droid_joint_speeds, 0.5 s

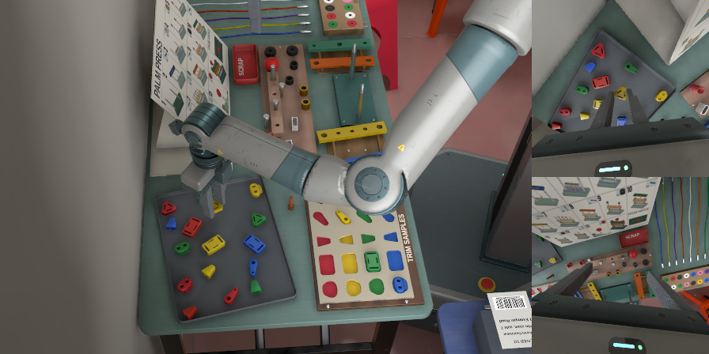R joints 90 4 -100 84 -89 80 -100, 596 85 977, 0 0 -100, 0 -100 0, 128. L joints 27 48 -27 82 52 -91 -2, 574 509 778, 1 0 -100, -24 -97 -1, 30. Torso joints 784. Camera 170 1288 2029, 21 -57 -80, -95 -32 -2

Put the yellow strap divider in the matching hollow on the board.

[0.00, 0.00, 0.00, 0.00, 0.00, 0.00, 0.00, 0.00, -0.55, 0.19, 0.17, 0.85, 0.04, -0.06, 0.62, 0.80, 0.001]
